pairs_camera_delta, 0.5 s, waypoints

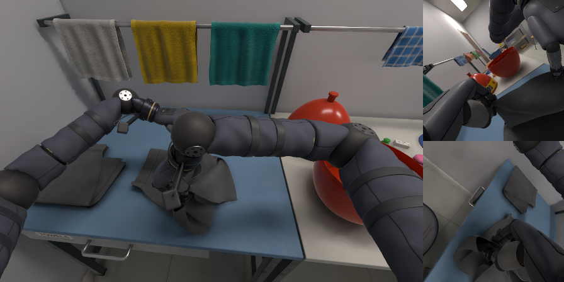R -72 136 453, 29 66 69, -94 7 34, 2, tips 16 42 123, 20 59 126, 3 57 125, -13 53 122, -28 54 110. L -59 0 574, 46 68 58, -89 30 35, 0, tips 14 -51 119, 22 -60 126, 4 -52 123, -13 -52 121, -28 -53 110. Base. Head 0 42. Camera 1327, 0 -74 -67

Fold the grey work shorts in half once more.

R: position x=-23 y=+4 z=+6 rotation rx=-1.0 ry=+1.0 rz=-1.1 grip=-2 thumb thumb_x=+4 thumb_y=+30 thumb_z=-16 index index_x=-1 index_y=-20 index_z=-8 middle middle_x=+1 middle_y=-8 middle_z=-4 ring ring_x=+0 ring_y=-1 ring_z=-1 little little_x=+0 little_y=+0 little_z=+0 | L: position x=-27 y=+5 z=+9 rotation rx=-0.5 ry=+1.0 rz=-1.1 thumb thumb_x=+5 thumb_y=-19 thumb_z=-11 index index_x=-2 index_y=+20 index_z=-8 middle middle_x=+0 middle_y=+4 middle_z=-2 ring ring_x=+0 ring_y=+0 ring_z=+0 little little_x=+0 little_y=+0 little_z=+0 | base forward=+0 left=+0 turn_left=+0.0
